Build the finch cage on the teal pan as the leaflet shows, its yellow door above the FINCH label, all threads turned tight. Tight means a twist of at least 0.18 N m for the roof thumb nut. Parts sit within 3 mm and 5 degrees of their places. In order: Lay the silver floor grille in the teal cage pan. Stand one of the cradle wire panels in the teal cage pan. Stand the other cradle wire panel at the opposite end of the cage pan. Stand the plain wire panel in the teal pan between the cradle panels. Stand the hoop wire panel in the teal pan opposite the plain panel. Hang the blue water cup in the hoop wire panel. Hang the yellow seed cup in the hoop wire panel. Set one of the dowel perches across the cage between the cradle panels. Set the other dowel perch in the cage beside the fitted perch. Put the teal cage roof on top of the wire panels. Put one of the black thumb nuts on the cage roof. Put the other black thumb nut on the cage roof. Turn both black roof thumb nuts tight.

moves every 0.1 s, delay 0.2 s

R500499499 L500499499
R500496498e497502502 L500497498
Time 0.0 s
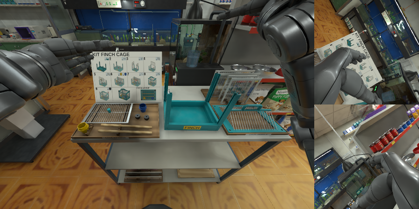C541 R558498351464509593588471537096t515488623i521606624m504606625r487607622l472604602e606559288 L461516324563499578577483438096t515512623i521394624m504394625r487393622l472396602e386553282 E499532

R500491497e489504505 L500492497e500494497
R500485496501500500500e484503506 L500485497501500500500e499488495
R499480496e482498505 L500480497e499483492
R499476497e480493504 L500476497e499479492
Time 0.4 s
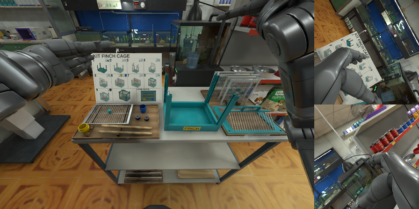C541 R558498352464508593588471537096t515488623i521606624m504606625r487607622l472604602e602562291 L461516325563498578576483438096t515512623i521394624m504394625r487393622l472396602e386553283 E499532

R500471498e479488504 L500472498e500476492
R500473499e481487502 L500473499e500477493
R500478500e486487499 L500477500e499480493
R500479500e488487498 L500479499e499480493
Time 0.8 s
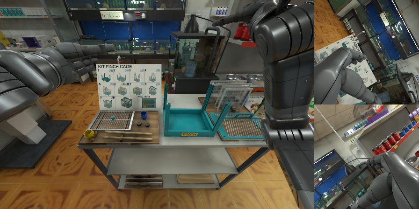C538 R558497358464508593588471537096t515488623i521606624m504606625r487607622l472604602e594570299 L461516331563498578576483438096t515512623i521394624m504394625r487393622l472396602e386555287 E499532

R501479499e488487499 L500479499e499481493
R500479499e488486498 L500479499e499481494
R500477499e488485498 L500477499e500479494
R500477500e488484498 L500477499e500478494
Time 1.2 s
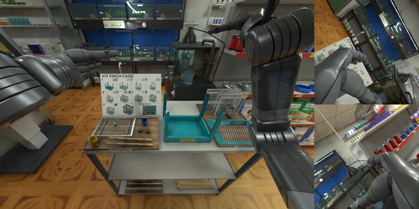C536 R558499362464508593588471537096t515488623i521606624m504606625r487607622l472604602e589573302 L461517335563498578576484438096t515512623i521394624m504394625r487393622l472396602e386556288 E499532

R500478500e488484499 L501478500e500478495
R500479500e488485499 L501479500e500480496
R500479499e487485499 L500479499e500480496
R501479499500500500500e487485499 L500478499e500480497
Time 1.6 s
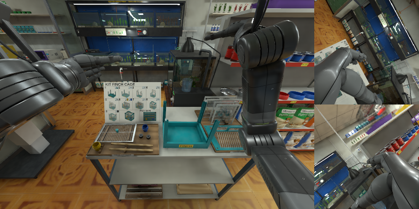C534 R558500366464508593588471536096t515488623i521606624m504606625r487607622l472604602e583578306 L461519339563498578576484438096t515512623i521394624m504394625r487393622l472396602e386558290 E499532

R501479499e486485500 L500479499e500480497
R500479499e485484501 L501479499e501480498
R500480500e485486501 L500480499e501482499
R500482500e483487501 L500481499e501483499
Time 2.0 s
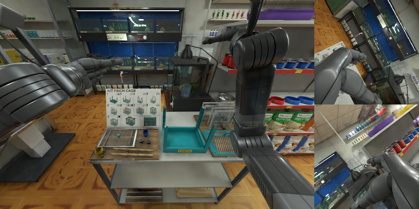C533 R558501369464509593588471537096t515488623i521606624m504606625r487607622l472604602e578579308 L461519342563498578577483438096t515512623i521394624m504394625r487393622l472396602e386558290 E499532

R501484499e482489500 L500483499500500500500e500484499
R501488498e482493499 L501488499e499487498
R500494498500500500500e482498500 L501494499
Re486501501
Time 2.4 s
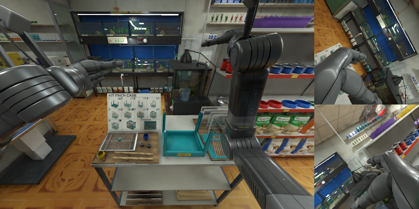C533 R558503370464509593588471537096t515488623i521606624m504606625r487607622l472604602e571583309 L461521343563498578577483438096t515512623i521394624m504394625r487393622l472396602e386560291 E499532

hold
hold
hold
hold
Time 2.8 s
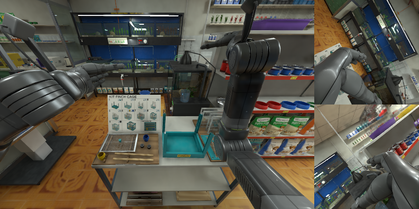C533 R558503370464509593588471537096t515488623i521606624m504606625r487607622l472604602e567584309 L461522343563498578577483438096t515512623i521394624m504394625r487393622l472396602e386560291 E499532

E495511
R501498499 E488530
E482544
E483542
hold
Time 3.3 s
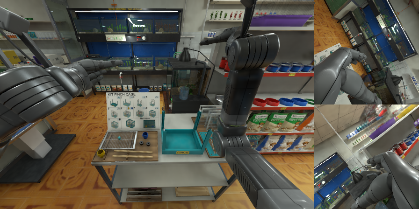C537 R554502372462509592587471539096t515488623i521606624m504606625r487607622l472604602e565583312 L457520342561498580578483440096t515512623i521394624m504394625r487393622l472396602e384559288 E498536

hold
hold
hold
hold
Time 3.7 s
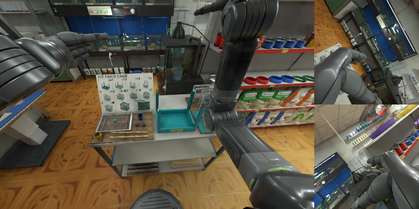C544 R547499376457509590585471543096t515488623i521606624m504606625r487607622l472604602e561580316 L452518341557498582581483444096t515512623i521394624m504394625r487393622l472396602e381556283 E495543

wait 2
B504499500
B514494498
B527488496
B538484495
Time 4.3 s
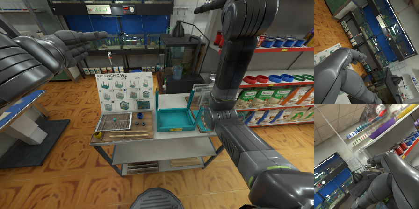C543 R547499376457509590585471543096t515488623i521606624m504606625r487607622l472604602e562580318 L452517341557498582581483444096t515512623i521394624m504394625r487393622l472396602e382556286 E495543

B545482495
L503501507499500500500 B545482495
B538484496
B526489497
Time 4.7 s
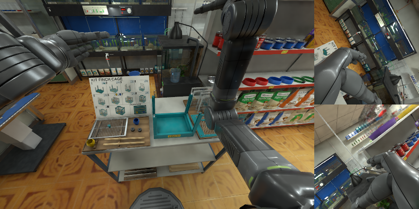C544 R547500376457509590585471544096t515488623i521606624m504606625r487607622l472604602e560580315 L452518342557499582581483444096t515512623i521394624m504394625r487393622l472396602e381556283 E495543

B512495498
hold
hold
R498499499
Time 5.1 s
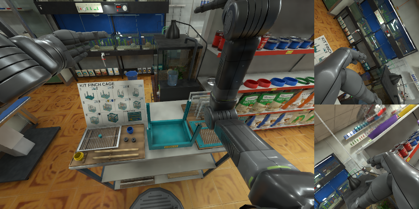C544 R547500374457509590585471544096t515488623i521606624m504606625r487607622l472604602e560580313 L452518340557499582581483444096t515512623i521394624m504394625r487393622l472396602e380555280 E495543

hold
hold
hold
hold
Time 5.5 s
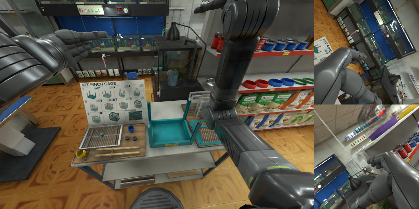C544 R547499376457509590585471543096t515488623i521606624m504606625r487607622l472604602e561580317 L452517342557499582581483444096t515512623i521394624m504394625r487393622l472396602e382556284 E495543

hold
hold
hold
hold
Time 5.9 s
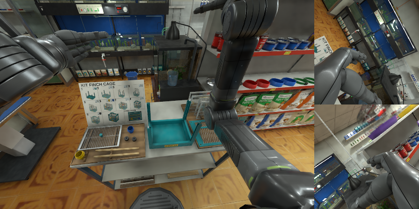C544 R547499375457509590585471543096t515488623i521606624m504606625r487607622l472604602e561580316 L452518341557499582581483444096t515512623i521394624m504394625r487393622l472396602e381556283 E495543

Li501500500r500505501
Lm501500500r500528499l501515506
Li502500500m502500500r501560478l505546502
Lr502559452l507563478
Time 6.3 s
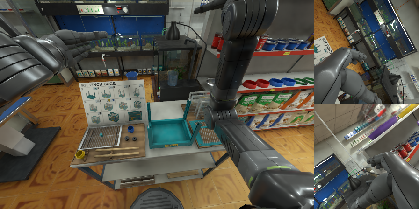C544 R547499376457509590585471543096t515488623i521606624m504606625r487607622l472604602e561580316 L452518341557499582581483444096t515512623i522395624m504394625r487402623l472399604e381556283 E495543

Lr504534447l506547454
Lr502508466l504519457
Ll500500479
Ll500498495
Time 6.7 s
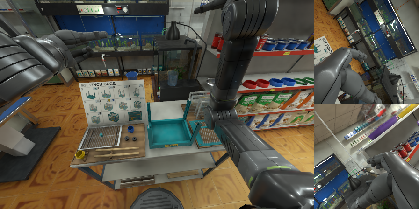C544 R547499376457509590585471543096t515488623i521606624m504606625r487607622l472604602e561580316 L452517341557499582581483444096t515512623i523394624m506394625r490460572l479462573e381556283 E495543

Ll500500498
L502500499l501500498
L503502499499502500500
L506504500497503500500
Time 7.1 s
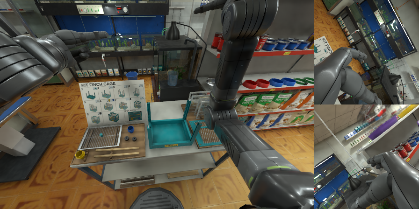C544 R547499376457509590585471543096t515488623i521606624m504606625r487607622l472604602e561580316 L452518341557499582581483444096t515512623i523394624m506394625r490460566l478461561e381556283 E495543

L507506501496504500500
L510508501495506500500
L512510501493508499500
L514512500492509499500e499502499
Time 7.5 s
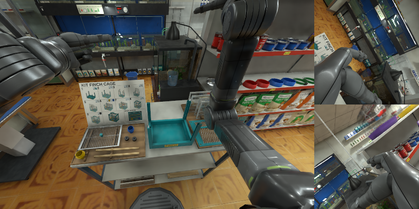C544 R547499376457509590585471543096t515488623i521606624m504606625r487607622l472604602e561580316 L456521342563504578576479439096t515512623i523394624m506394625r490460566l479461560e381557284 E495543

L516514499491510498500e498501498
L517515498491511497500e497503497
L519515496490513496500e498506498
L521515494489515496500e499505498
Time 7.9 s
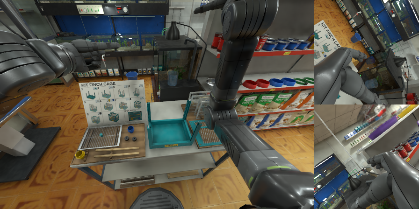C544 R547499376457509590585471543096t515488623i521606624m504606625r487607622l472604602e561580316 L462527342573510568567469433096t515512623i523394624m506394625r490460566l479461560e381558283 E495543

L523516492487516494500e499504498
L523514490487516492500e499505498
L524512487486517491500e499507499
L524508484486518489500e499506498
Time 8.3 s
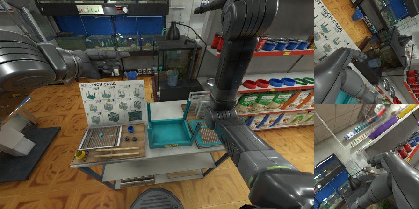C544 R547499376457509590585471543096t515488623i521606624m504606625r487607622l472604602e561580316 L473535337588513545545449427096t515512623i523394624m506394625r490460566l479461560e381560282 E495543

L524504482485518486500e499507498
L522500480485518484500e499507497
L520494480484518482500e498507497
L517488479484517480500e497507496
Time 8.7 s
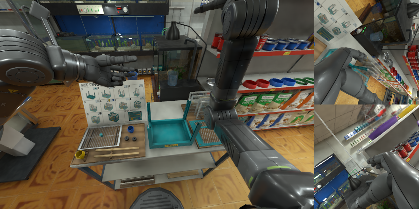C544 R547499376457509590585471543096t515488623i521606624m504606625r487607622l472604602e561580316 L482536330598503522517429431096t515512623i523394624m506394625r490460566l479461560e380563282 E495543

L513482481483516478500e498509497
L509476483483515475500e498509496
L504470487482513473500e499509497
L498466492481511472500e499509497
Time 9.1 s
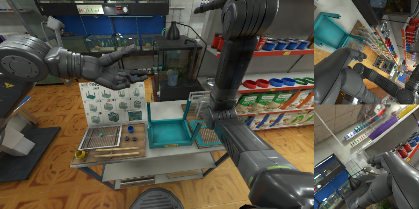C544 R547499376457509590585471543096t515488623i521606624m504606625r487607622l472604602e561580316 L487527321595469500472415455096t515512623i523394624m506394625r490460566l479461560e380566280 E495543

L491462498480510470500e501510498
L484461506480507469500e499510496
L478461513478505468500e499509496
L471464521477503468500e499510496
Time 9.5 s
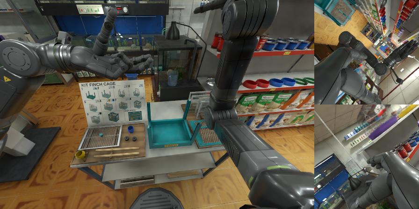C544 R547499376457509590585471543096t515488623i521606624m504606625r487607622l472604602e561580316 L483511321577436503437424481096t515512623i523394624m506394625r490460566l479461560e379569279 E495543

L465468529476501467500e498510495
L459475536474499468500e499510495
L456484542473497469500e500510496
L453494546471496470500e500510496
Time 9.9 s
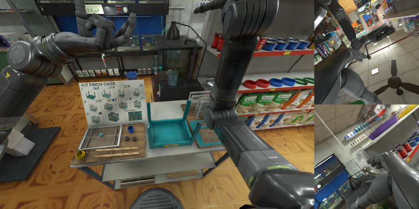C544 R547499376457509590585471543096t515488623i521606624m504606625r487607622l472604602e561580316 L467497335541414530409459505096t515512623i523394624m506394625r490460566l479461560e379572277 E495543

L452505549470495472500e499509495
L453515549469495474500e500508496
L454525548468495475500
L456536546467495476500
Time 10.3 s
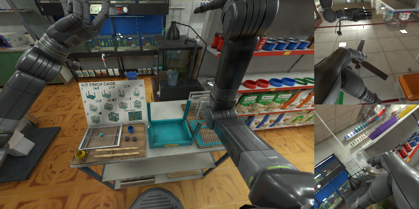C544 R547499376457509590585471543096t515488623i521606624m504606625r487607622l472604602e561580316 L445499357504427568400501507096t515512623i523394624m506394625r490460566l479461560e378576275 E495543

L460545542466495478500e500507496
L463553537465496480500e500508495
L467559530465496483500e499508494
L470564522465497485500e498507493
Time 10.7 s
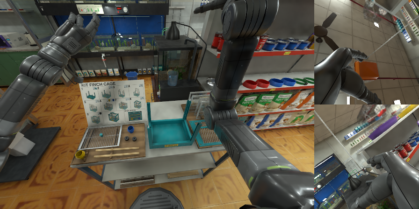C544 R547499376457509590585471543096t515488623i521606624m504606625r487607622l472604602e561580316 L426520377481471594406533491096t515512623i523394624m506394625r490460566l479461560e378579272 E495543

L474568514464498486500e497506492
L478569505464500488500e497504492
L483568496465501489500e497505491
L487564488467503490500e496503491
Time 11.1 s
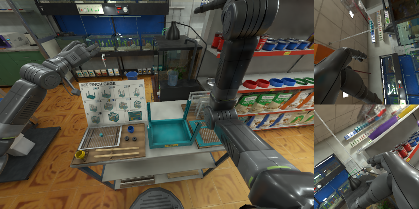C544 R547499376457509590585471543096t515488623i521606624m504606625r487607622l472604602e561580316 L414551385477526594414540468096t515512623i523394624m506394625r490460566l479461560e376581269 E495543

L490559481468505491500e495500491
L493554474469507492500e496501492
L497546469471508492500e497502492
L499539467474509492500
